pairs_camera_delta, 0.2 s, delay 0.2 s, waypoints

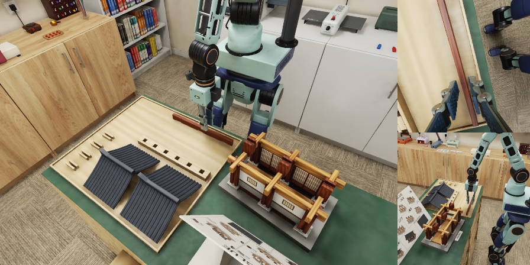R 31 -36 900, 6 69 72, 57 -61 54, 23. Base. Camera 691, -6 -69 -72

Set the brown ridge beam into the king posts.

position x=+2 y=+20 z=+19 rotation rx=+0.2 ry=-0.2 rz=-0.3 | base forward=+0 left=+0 turn_left=+0.0
